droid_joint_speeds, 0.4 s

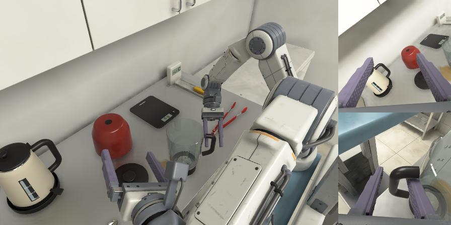R joints 5 30 120 36 80 21, 516 -62 148, -55 63 -55, 76 66 0, 42. L joints 90 -14 123 68 108 39, 494 327 460, 88 -42 -23, -48 -78 -41, 80. Torso joints 750. Camera 238 493 832, 50 -56 -66, -75 -66 -1

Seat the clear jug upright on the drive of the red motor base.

[-0.02, 0.00, 0.03, 0.02, -0.02, -0.01, 0.48, 0.00, 0.00, 0.00, 0.00, 0.00, 0.00, 0.00, 0.000]
